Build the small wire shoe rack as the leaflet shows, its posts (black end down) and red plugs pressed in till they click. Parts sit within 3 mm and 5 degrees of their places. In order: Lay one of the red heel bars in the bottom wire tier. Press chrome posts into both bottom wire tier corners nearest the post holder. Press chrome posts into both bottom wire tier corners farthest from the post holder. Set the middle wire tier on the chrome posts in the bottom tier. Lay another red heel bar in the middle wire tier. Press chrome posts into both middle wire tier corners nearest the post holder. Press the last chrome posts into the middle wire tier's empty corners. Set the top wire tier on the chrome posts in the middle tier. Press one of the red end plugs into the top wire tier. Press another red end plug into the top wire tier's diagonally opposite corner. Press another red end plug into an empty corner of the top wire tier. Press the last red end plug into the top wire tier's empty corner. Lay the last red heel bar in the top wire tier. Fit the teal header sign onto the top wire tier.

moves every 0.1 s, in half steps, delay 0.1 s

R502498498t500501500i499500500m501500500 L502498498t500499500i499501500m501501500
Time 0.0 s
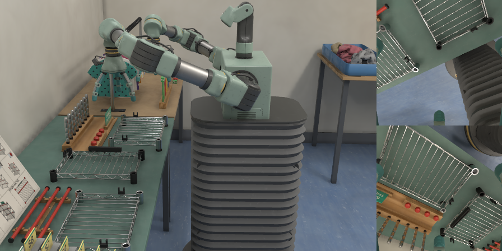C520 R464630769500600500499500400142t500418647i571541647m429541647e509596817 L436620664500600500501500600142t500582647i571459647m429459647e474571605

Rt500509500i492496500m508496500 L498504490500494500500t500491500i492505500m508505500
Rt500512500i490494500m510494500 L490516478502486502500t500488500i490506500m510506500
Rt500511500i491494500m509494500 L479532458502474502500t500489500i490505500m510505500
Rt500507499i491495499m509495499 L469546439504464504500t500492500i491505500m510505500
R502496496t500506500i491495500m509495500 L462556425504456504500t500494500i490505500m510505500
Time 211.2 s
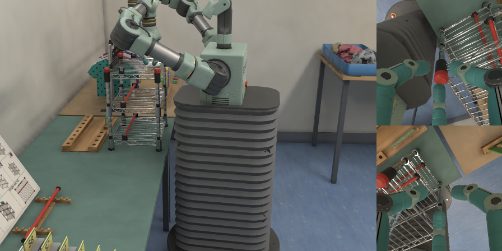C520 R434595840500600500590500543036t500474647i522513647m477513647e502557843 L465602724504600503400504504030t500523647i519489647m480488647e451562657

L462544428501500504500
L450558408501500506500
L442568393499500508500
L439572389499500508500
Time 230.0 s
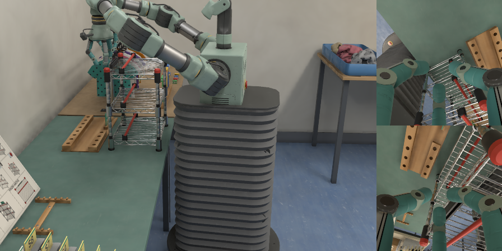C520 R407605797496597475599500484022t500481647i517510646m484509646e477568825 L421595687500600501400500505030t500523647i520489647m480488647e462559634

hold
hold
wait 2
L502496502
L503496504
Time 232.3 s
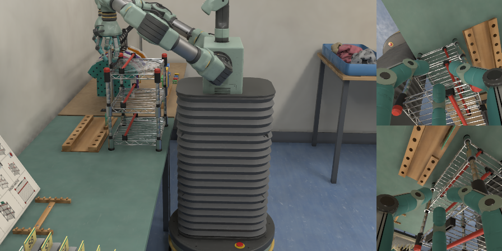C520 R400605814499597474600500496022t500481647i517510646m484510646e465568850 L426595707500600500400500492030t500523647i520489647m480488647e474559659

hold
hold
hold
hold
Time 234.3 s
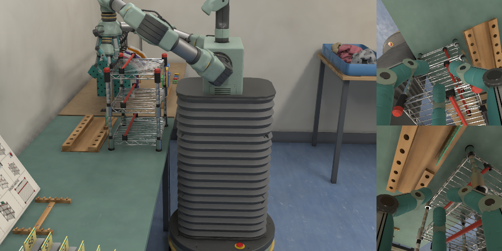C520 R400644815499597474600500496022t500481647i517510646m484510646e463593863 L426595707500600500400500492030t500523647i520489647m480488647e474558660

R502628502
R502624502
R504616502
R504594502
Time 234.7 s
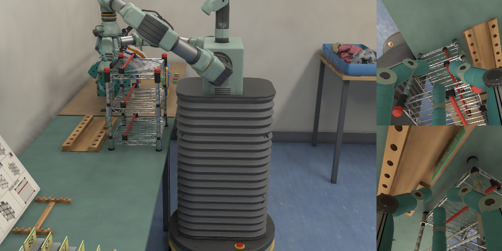C520 R400666816499597474600500496022t500481647i517510646m484510646e463605864 L426595707500600500400500492030t500523647i520489647m480488647e474558660

R504570502
R502540500
hold
hold
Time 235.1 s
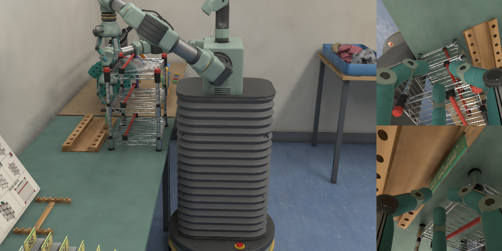C520 R400677816499597474600500496022t500481647i517510646m484510646e463610864 L426595708500600500400500492030t500523647i520489647m480488647e474558660

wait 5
R502496498
hold
hold
hold
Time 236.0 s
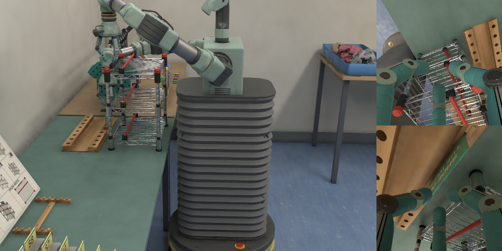C520 R400677815499597474600500496022t500481647i517510646m484510646e462611864 L426595707500600500400500492030t500523647i520489647m480488647e474558660

R502510506
R502524512
R502536512
R500538508
R500536504
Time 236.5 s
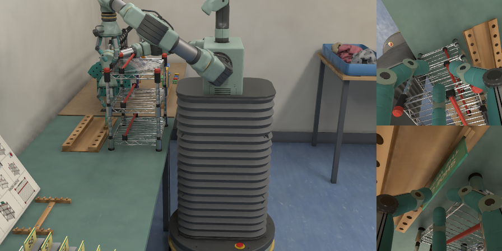C520 R400681817499597474600500496022t500481647i517510646m484510646e463613864 L426595707500600500400500492030t500523647i520489647m480488647e474558660

R502536500t500505500i497498500m503498500
R502534500i496498500m504498500
R504532498t500506500i496498500m504498500
R504522500t500506500i496497500m504497500
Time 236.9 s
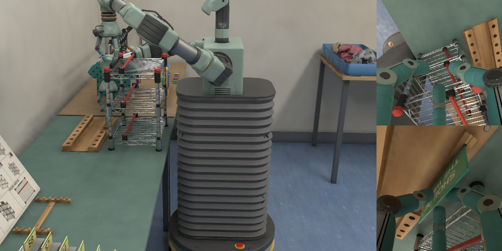C520 R399688817499597474600500496015t500485647i514508647m487508646e462617863 L426595707500600500400500492030t500523647i520489647m480488647e474558660

Rt500505500i496497500m504497500
R502502500t500506500i496497500m504497500
Rt500501500i495497500m500499500
Rt500500499i495497499
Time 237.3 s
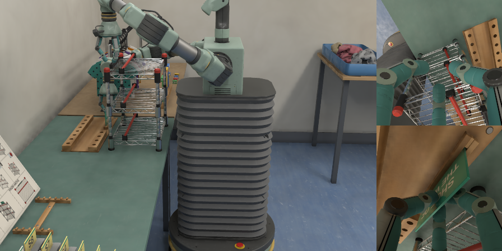C520 R400690817499597474600500496006t500490648i511506647m490506647e462618863 L427595707500600500400500492030t500523647i520489647m480488647e474558660

Ri494496499m499500499
Rt500509496i491494494m509495495
Rt500524486i475485479m526485480
Rt500535474i464478460m537478463
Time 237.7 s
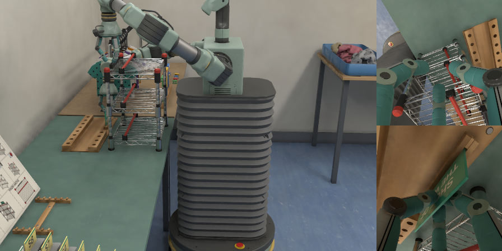C520 R400690817499597474600500496001t500490647i505505646m492505645e462618863 L426595707500600500400500492030t500523647i520489647m480488647e474558660

Rt500536470i463476455m537477459
R504490500m537477459
R502482500
R502470500t500535472
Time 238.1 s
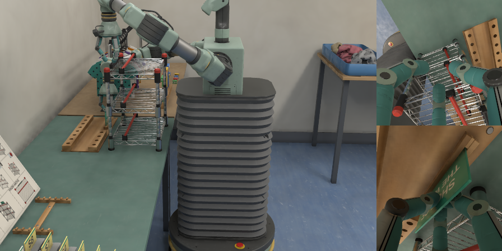C520 R400690817499597474600500496000t500493646i504505645m495505644e462618863 L426595707500600500400500492030t500523647i520489647m480488647e474558660

R502460500
R502440500
R502414500
R504388498
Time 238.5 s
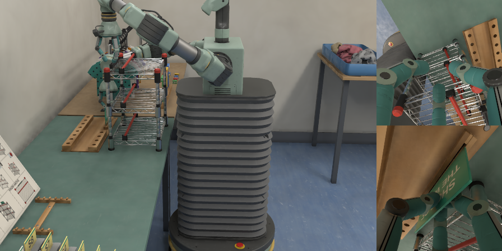C520 R400683817499597474600500496000t500493646i504505645m495505644e463613864 L426595707500600500400500492030t500523647i520489647m480488647e474558660

R504368498
R504358500
R504356500
R502354500
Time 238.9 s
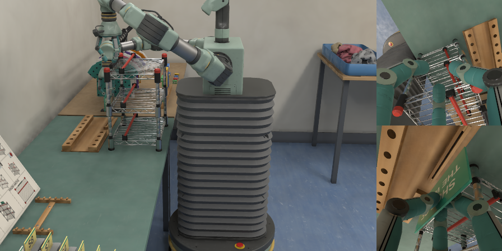C520 R400666817499597474600500496000t500493646i504505645m495505644e463604865 L426595707500600500400500492030t500523647i520489647m480488647e474558660

R502354498
R504352498
R504354498
R504354498
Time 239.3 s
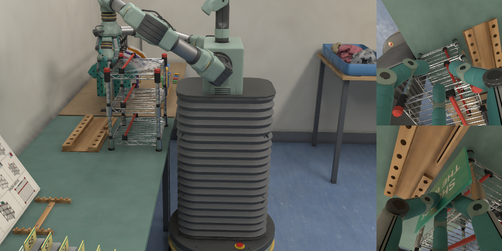C520 R400642817499597474600500496000t500493646i504505645m495505644e464591864 L426595707500600500400500492030t500523647i520489647m480488647e474558660

R504354498
R504354498
R504354496
R510358486
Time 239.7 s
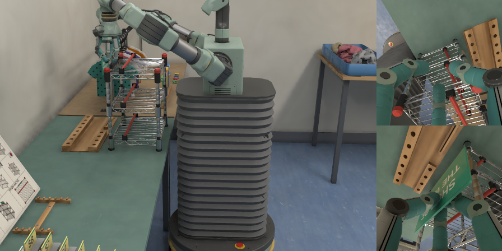C520 R400619817499597474600500496000t500493646i504505645m495505644e465577858 L426595707500600500400500492030t500523647i520489647m480488647e474558660

R520366466
R536392436
R549426408
R559460386
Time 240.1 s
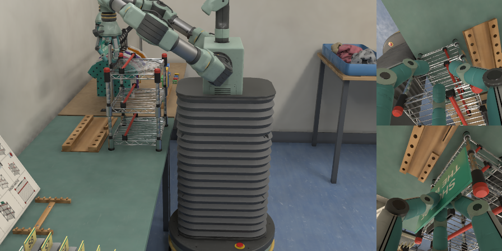C520 R403595811499597474600500496000t500493646i504505645m495505644e467562847 L426595707500600500400500492030t500523647i520489647m480488647e474558660

R563482376
R563494374
R563498378
R555500392
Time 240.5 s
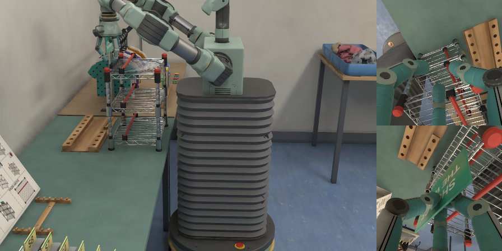C520 R412592791499597474600500496000t500493646i504505645m495505644e467560844 L426595707500600500400500492030t500523647i520489647m480488647e474558660

R548498412500500500500
R532498442
R520498470
R508498490
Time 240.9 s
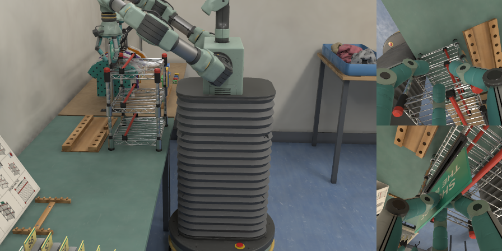C520 R419592777499597475600500496000t500493646i504505645m495505644e466559839 L426595707500600500400500492030t500523647i520489647m480488647e474558660

hold
hold
hold
hold
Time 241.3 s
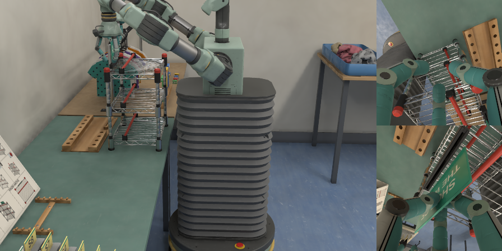C520 R419592776499597475600500496000t500493646i504505645m495505644e465560839 L426595707500600500400500492030t500523647i520489647m480488647e474558660

hold
R504498504
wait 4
R502500502
R500504506496500500500
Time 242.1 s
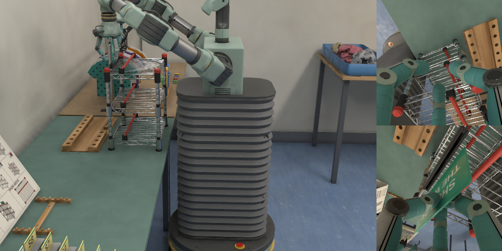C520 R420592776499597475600500496000t500493646i504505645m495505644e466560840 L426595707500600500400500492030t500523647i520489647m480488647e474558660

R498506508494498500500
R496508512492498500500
R496508512492498502500
R498508512492498502500
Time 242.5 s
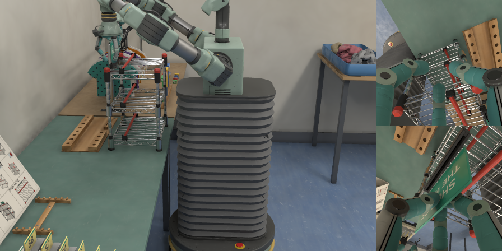C520 R419594777499596471600500497000t500493646i504505645m495505644e465562842 L426595707500600500400500492030t500523647i520489647m480488647e474558660

R498510510492498500500
R498510508494498500500
R500512506
R502510504498498500500
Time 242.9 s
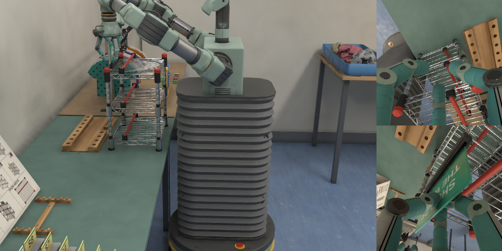C520 R418596778499595468600500498000t500493646i504505645m495505644e465565845 L426595707500600500400500492030t500523647i520489647m480488647e474558660

R502510502
R502508504500500500500
R502506506502500500500
R502504506
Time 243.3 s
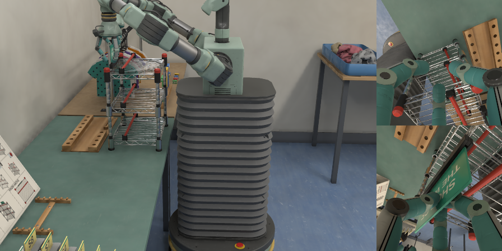C520 R418598779500595468600500498000t500493646i504505645m495505644e464566846 L426595707500600500400500492030t500523647i520489647m480488647e474558660

R504504504506500500500
R504506500508500500500
R504508496510500500500
R502510494510500500500
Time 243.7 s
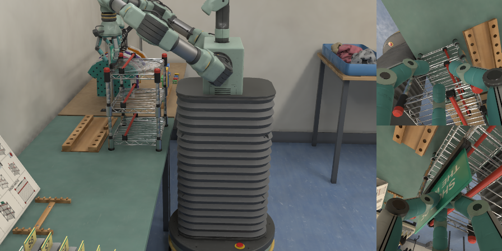C520 R418599779500596471600500498000t500493646i504505645m495505644e464565845 L426595707500600500400500492030t500523647i520489647m480488647e474558660

R502510494
R504512494506500500500
R506510496
R506508498
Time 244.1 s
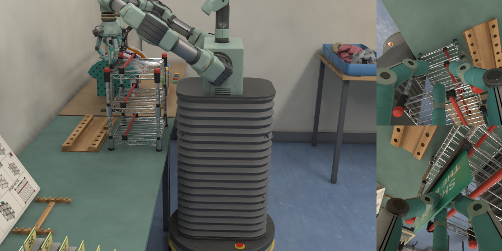C520 R418601778500597475600500498000t500493646i504505645m495505644e464565843 L426595707500600500400500492030t500523647i520489647m480488647e474558660

R506504500
hold
hold
hold
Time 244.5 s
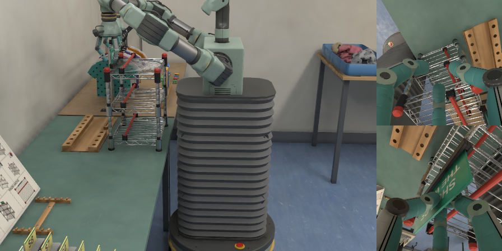C520 R418602778500597475600500498000t500493646i504505645m495505644e463565843 L426595707500600500400500492030t500523647i520489647m480488647e474558660

Rt500519488i478486482m522486483
Rt500501500i499500500m501500500
Rt500499500i501501500m499501500
Rt500498500i502501500m498501500
Rt500497499i502501499m498501499
Rt500492499i508503499m493503500
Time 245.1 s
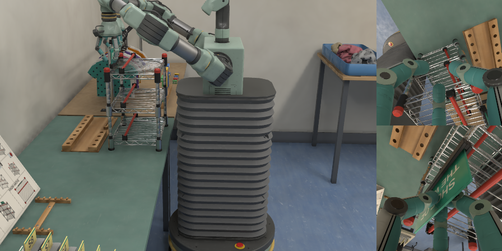C520 R418602778500597475600500498004t500490646i507507646m492507645e463565843 L427595707500600500400500492030t500523647i520489647m480488647e474558660

Rt500490500i509503500m493502501
Rt500493501i508502501m493502502
Ri505501501
hold
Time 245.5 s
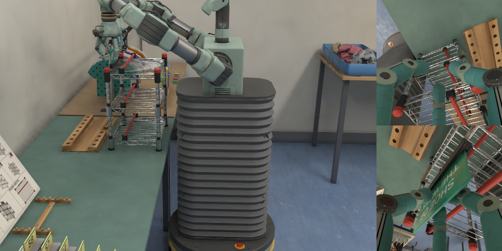C520 R418602778500597475600500498021t500480646i515510646m485509646e463565843 L426595707500600500400500492030t500523647i520489647m480488647e474558660

R502498502
Rm499500500
hold
hold
R502496500508502500500
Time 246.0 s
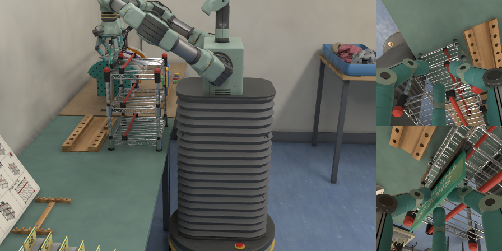C520 R418602778500597475600500498023t500480647i517510646m483510646e463565843 L426595707500600500400500492030t500523647i520489647m480488647e474558660

R504496500516502500500
R504494496528502500500
R504494496534502500500
R502492496534502500500
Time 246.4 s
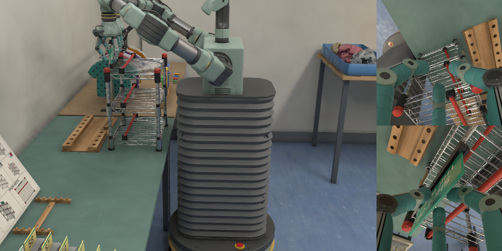C520 R418602778500599487600500497023t500480647i517510646m483510646e464561837 L426595707500600500400500492030t500523647i520489647m480488647e474558660

R502494498528504500500
R502496500518502500500
hold
R504498504
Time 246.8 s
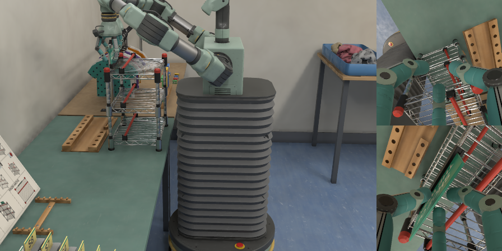C520 R418601777500600500600500496023t500480647i517510646m483510646e465557829 L426595707500600500400500492030t500523647i520489647m480488647e474558660

Rt500505500i497498500m503498500
Rm504498500
Rt500505500i496498500m504498500
Rt500506500i496498500m504498500
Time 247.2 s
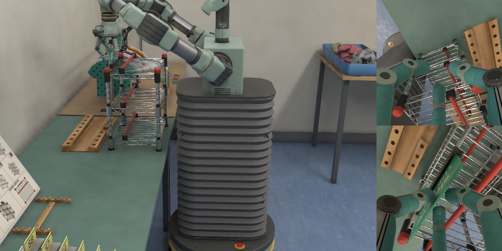C520 R418601778500600500600500496015t500485647i514508646m486508647e465557829 L426595707500600500400500492030t500523647i520489647m480488647e474558660

Rt500505500i496498500m504498500
Rt500506500i496498500m504498500
Rt500506500i496497500m504497500
Rt500500499i496497500m500499500
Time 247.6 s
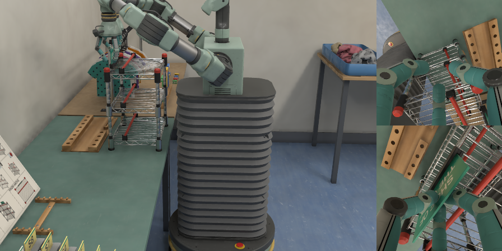C520 R418601778500600500600500496006t500490648i510507647m490506647e465557829 L426595707500600500400500492030t500523647i520489647m480488647e474558660

Ri495497500
Ri495496499
Rt500509496i492494495m510494495
Rt500524487i476485480m527485480
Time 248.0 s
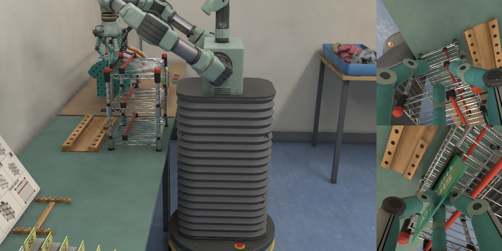C520 R418601778500600500600500496003t500489647i506504647m491505646e465557829 L426595707500600500400500492030t500523647i520489647m480488647e474558660

Rt500534475i465479462m537479463
Rt500536471i462477454m538477456
hold
Rm537477457
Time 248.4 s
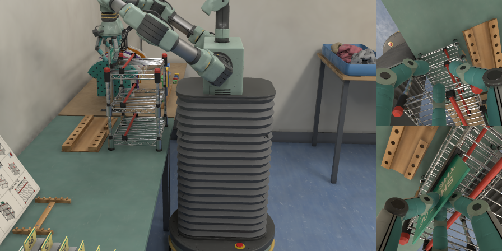C520 R418601778500600500600500496000t500492645i504505645m495505645e465557829 L426595707500600500400500492030t500523647i520489647m480488647e474558660

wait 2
Rt500519488i477486481m522486482
Rt500499500i499500500m501500500
Rt500499500i501501500m499501500
Rt500498500i502501500m498501500
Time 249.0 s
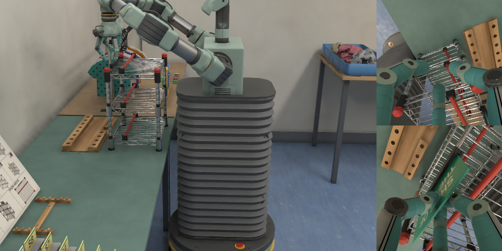C520 R418601778500600500600500496001t500490646i506506646m494506646e465557829 L426595707500600500400500492030t500523647i520489647m480488647e474558660

Rt500498499i502501499m498501499
Rt500493500i508504500m493503500
Rt500490500i509504500m492503501
Rt500493500
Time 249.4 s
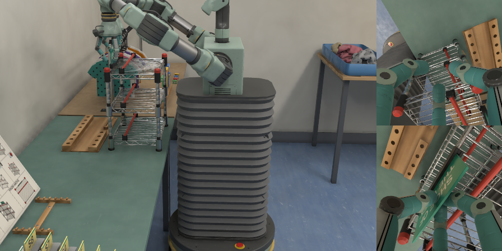C520 R418601778500600500600500496012t500485646i510508646m489508645e465557829 L426595707500600500400500492030t500523647i520489647m480488647e474558660

Rt500497500i505501500m496501501
hold
hold
hold
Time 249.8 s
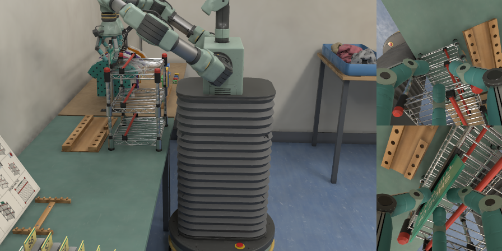C520 R418601778500600500600500496023t500480646i517510646m484509646e465557829 L426595707500600500400500492030t500523647i520489647m480488647e474558660

Rm499500500
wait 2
Rm501499500
R504498502500502502500t500504500i497498500m504498500
hold
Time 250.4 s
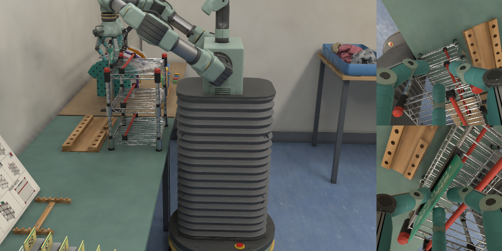C520 R418601778500600500600500496021t500481646i517510646m484509647e465557829 L426595707500600500400500492030t500523647i520489647m480488647e474558660

Rt500504500i497498500m504498500
R502498502500500500500t500504500i497498500m504498500
Rt500504500i497498500m504498500
Rt500504500i497498500m504498500
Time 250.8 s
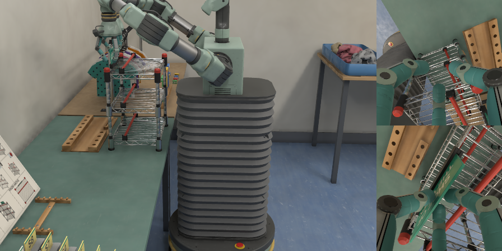C520 R418601778499600500600501495013t500486646i513508646m488507647e465557830 L426595707500600500400500492030t500523647i520489647m480488647e474558660

R504498502t500504500i496498500m504497500
Rt500504500i496498500m504497500
Rt500499500i496498500m505497499
Ri496497500m505497499
